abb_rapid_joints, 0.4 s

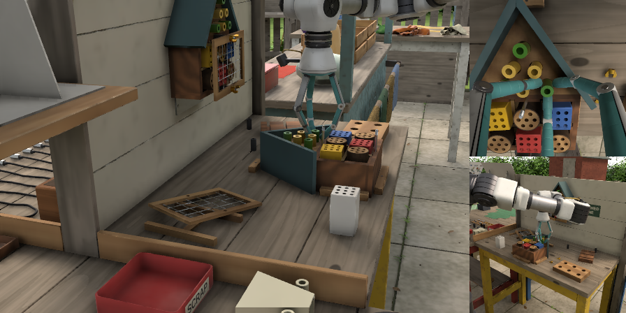R joints 50 70 -52 106 -103 93 -2, 440 -344 938, 0 0 -100, -84 -55 0, 18, tips 0 -16 198, 13 7 199, -13 8 199. Torso joints 421. Base. Camera 738 821 1310, -9 -94 -34, -99 10 -2
MoveAbsJ [49.8,69.9,-52.2,106.5,-103.1,92.5,-1.6], vmax, fine, tool0;
g_MoveTo 18.2;
Set_thumb [0.0,-16.4,198.1];
Set_index [12.8,7.4,198.7];
Set_middle [-13.4,7.5,199.0];
Set_torso [420.9];
Set_base [0.0,0.0,0.0];

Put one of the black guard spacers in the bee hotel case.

MoveAbsJ [51.9,70.9,-50.4,105.4,-100.6,95.1,1.4], vmax, fine, tool0;
g_MoveTo 21.3;
Set_thumb [0.0,-16.6,198.8];
Set_index [15.0,8.5,199.4];
Set_middle [-15.5,8.6,199.7];
Set_base [0.0,0.2,0.0];
